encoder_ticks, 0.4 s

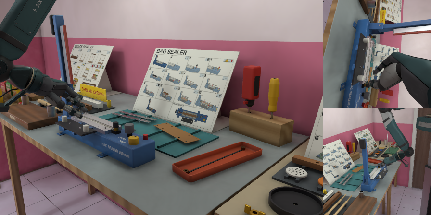R joints 50 91 126 -98 -56, 268 -274 924, -4 -73 -68, 99 -14 9, 13, tips 15 27 125, 15 66 125, 7 43 74. Torso joints 934. Base. Camera -499 -459 1138, 96 -5 -26, -6 -100 -1
2613,3085,3479,938,1410,13,15,27,125,15,66,125,7,43,74,934,0,0,2048

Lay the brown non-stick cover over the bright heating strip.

2634,2992,3485,1094,1568,13,14,27,125,16,66,126,6,44,74,934,0,0,2048
